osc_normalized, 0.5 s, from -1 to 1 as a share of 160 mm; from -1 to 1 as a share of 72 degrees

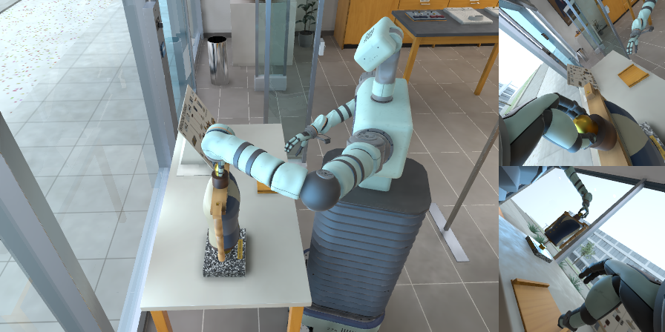R 313 -216 121, 41 49 -77, 49 59 64, 64, tips 13 1 105, 20 78 105, 5 78 105. L 467 318 421, 0 0 -100, -54 84 0, 19, tips 13 -23 104, 21 -55 106, 6 -54 105. Base. Camera 150 1110 1142, 21 -74 -64, -97 -26 -1

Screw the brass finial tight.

[0.003, 0.001, -0.002, 0.000, 0.000, 0.000, -0.60, 0.000, 0.000, 0.000, 0.000, 0.000, 0.000, 0.000, 0.000, 0.000, 0.001, 0.007, 0.001, 0.001, 0.001, -0.790, 0.89, 0.007, -0.011, -0.003, 0.001, 0.006, 0.002, 0.000, 0.007, 0.000, 0.000, 0.000, 0.000]
